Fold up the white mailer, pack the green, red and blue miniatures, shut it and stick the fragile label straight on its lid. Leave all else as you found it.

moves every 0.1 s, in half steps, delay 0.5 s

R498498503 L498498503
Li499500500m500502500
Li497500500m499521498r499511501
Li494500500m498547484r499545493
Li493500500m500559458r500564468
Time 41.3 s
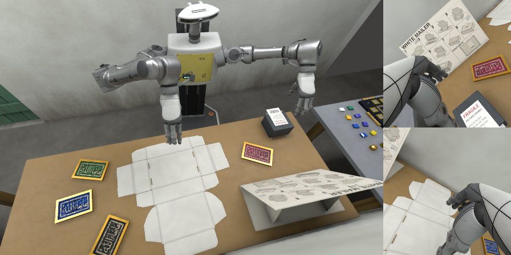C557 R483651349500600500507500400104t509490633i525612635m507613635r489613631e407635404 L617663391500600500493500600104t509510633i525388635m507387635r489387631e655654484

Lm501543453r501555443
Li497500500m502519465r502526448
hold
Lm500502493
Lm500500495r500500498
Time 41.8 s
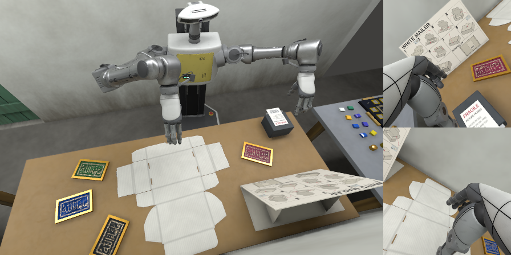C557 R483651349500600500507500400104t509490633i525612635m507613635r489613631e407635404 L616663391500600500493500600089t509510633i521388635m505422627r488416630e655654484

Ri499500500m500498500
Ri497500500m499479498r500489501
Ri494500500m498453484r499455493
Ri493500499m500441458r499436468
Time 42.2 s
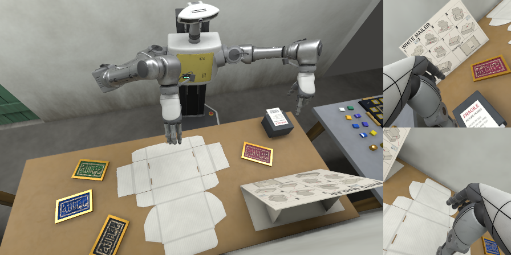C557 R483651349500600500507500400104t509490633i525612635m507613635r489613631e407635404 L616663391500600500493500600073t509510633i516388634m507453584r489456573e655654484

Rm501457453r500445443
Rm502481465r501474448
Rm501496486r501494475
Rm500498493r501499493
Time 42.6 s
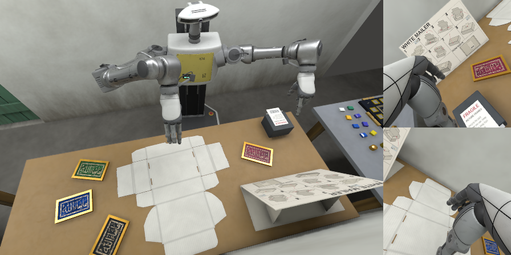C557 R483651349500600500507500400100t509490633i523612635m506601635r489607632e407635404 L616663391500600500493500600074t509510633i516388634m506453580r489456572e655654484

Rm500500495r501500497
Rt500503501i499495502m500500496 Lt501497501i500505501
R497494500t501506501i499490502 L498494503t501494501i500508501
R497488500t501509500i499487501r500500499 L498488503t502491501i500511501
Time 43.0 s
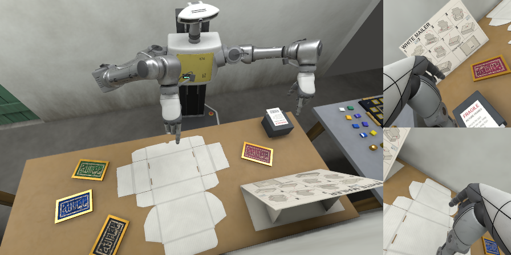C557 R483651349500600500507500400074t509490633i517612634m506548586r488543576e407635404 L616663391500600500493500600074t509510633i516388634m506453580r489456572e655654484

R498490503t502511500i500488500 L499488502t502489500i500510500
Rt501510500i500492500 Lt502490500i500505500
Rt500504500i500498500 L498498503t502492500i500505500
Rt501504500i500498500 Lt501497500i500504500
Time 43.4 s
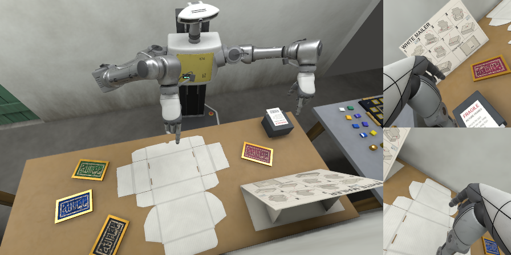C557 R483650349500600500507500400071t509491633i516610635m507547580r490543572e407635404 L616663391500600500493500600071t509509633i516391635m506453580r489456572e655654484

Rt500504500i500496500 Li500502500
Rt500499500i500501500 Lt500492500i500509500m500500498r500500498
Rt500501500i500500499 Lt500499500i499501500m500501500r500500499
R495498504i500501500 L497496505i500499500
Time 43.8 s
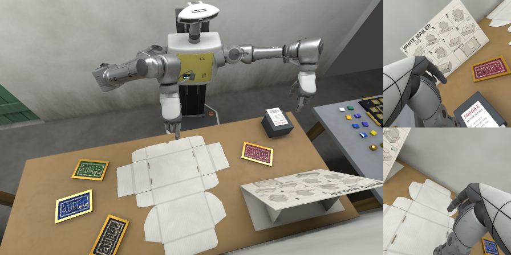C557 R483649349500600500507500400052t511504634i516596636m507547580r490543571e408634404 L617661391500600500493500600053t511496634i517402635m506453580r489456572e655654483

Li500496500m500500501r500500501
hold
R498498503
hold
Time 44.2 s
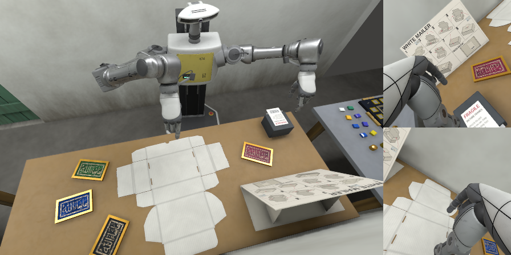C557 R483649349500600500507500400049t511506634i516594636m507547580r490543571e408634404 L616661391500600500493500600044t512491634i517408636m506453579r489456571e655654483

R498496503 L498496503
R496492502e501496498 L498490503e499496494
R496484502e501488498 L498482503e501488496
R498474503e502478497 L498474503e501480496
R498466503e502470497 L498468503e501472496
R499460502e501462498 L499460502e501464496
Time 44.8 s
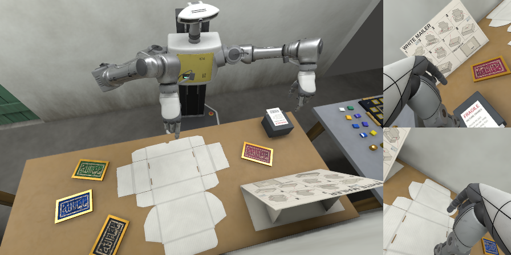C557 R483649349500600500507500400048t511507634i516594636m507547580r490543571e407634405 L616661391500600500493500600047t511493634i516405636m506453580r489456571e655654483

R499452502e503456500 L499450502e500458493
R498444503e506452499 L498444503e500456490
R496446502e506454499 L498446503e500458490
R496452502e503458500 L498452503e500462493
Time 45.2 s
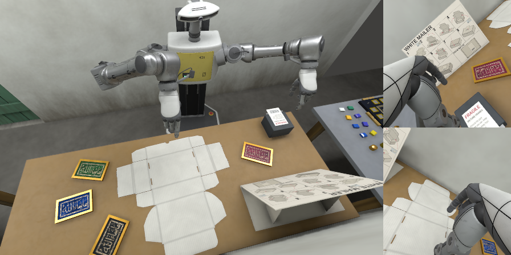C557 R483646349500600500507500400048t511507634i516594636m507547580r490543571e407631405 L616658391500600500493500600047t511493634i516405636m506453580r489456571e655650483

R499458502e503460500 L498456503e500464493
R499458502e504462498 L498456503e500464493
R498458503e502464497 L498458503e499464494
R496458502e501462498 L498458503e499464494
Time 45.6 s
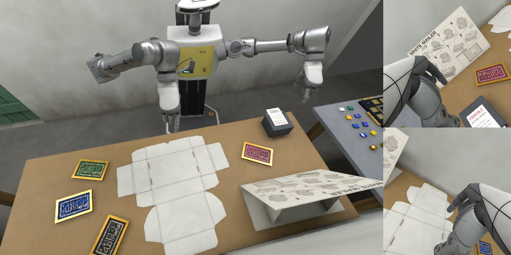C557 R483635349500600500507500400048t511507634i516594636m507547580r490543571e408621405 L616647391500600500493500600047t511493634i516405636m506453580r489456571e655641483

R496458502e501462498 L498460503e499464494
R498460503e501462498 L498460503e501464496
R498458503e501462498 L498458503e499462494
R498458503e501462498 L498458503e500464493
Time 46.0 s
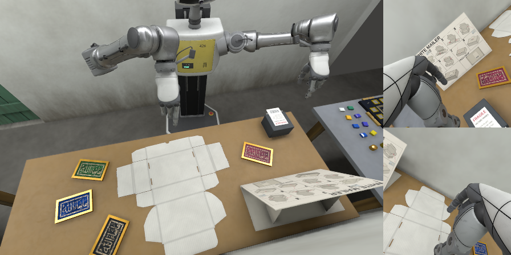C557 R483626349500600500507500400048t511507634i516594636m507547580r490543571e408611405 L616637391500600500493500600047t511493634i516405636m506453580r489456571e655632483

R498458503e502460497 L498456503e500462493
R496456502e502460497 L498454503e499460494
R496454502e504458498 L498454503e499460494
R498456503e504460498 L498456503e500462493
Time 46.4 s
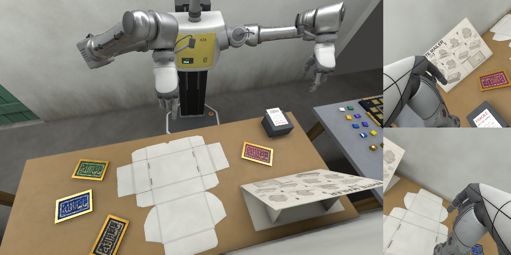C557 R483617349500600500507500400048t511507634i516594636m507547580r490543571e408603405 L616629391500600500493500600047t511493634i516405636m506453580r489456571e655623483

R498456503e504460498 L498456503e500462493
R499458502e501460498 L499456502e500462493
R496456502e501460498 L498456503e500462493
R496456502e501460498 L498456503e499460494
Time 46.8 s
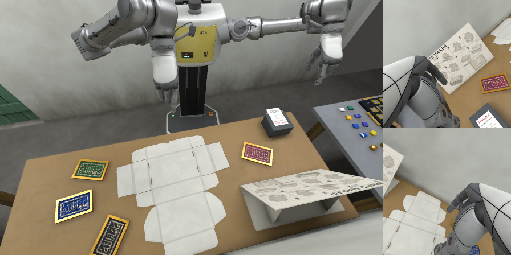C557 R483607349500600500507500400048t511507634i516594636m507547580r490543571e408593405 L616619391500600500493500600047t511493634i516405636m506453580r489456571e655613483

R498458503e501462498 L498458503e499462494
R498458503e504462498 L498458503e500464493
R498458503e504462498 L498458503e500464493
R496460502e501462498 L498458503e500464493
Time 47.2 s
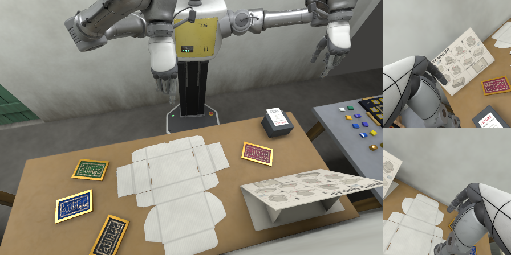C557 R483598349500600500507500400048t511507634i516594636m507547580r490543571e408584405 L616610391500600500493500600047t511493634i516405636m506453580r489456571e655604483

R496464502e500464497 L498462503e501464496
R498472503e500470497 L497472505e501470498
R498482503e501482498 L498482503e502482497
R498490503 L498490503e500496493
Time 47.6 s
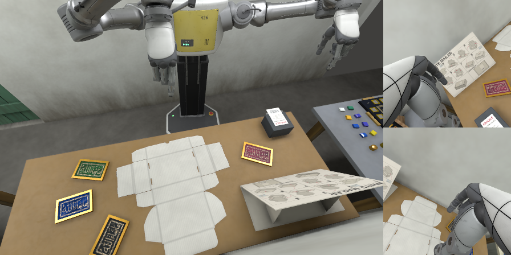C557 R483589349500600500507500400048t511507634i516594636m507547580r490543571e408575405 L616601391500600500493500600047t511493634i516405636m506453580r489456571e655595483

R496496502 Le500504493
hold
hold
hold
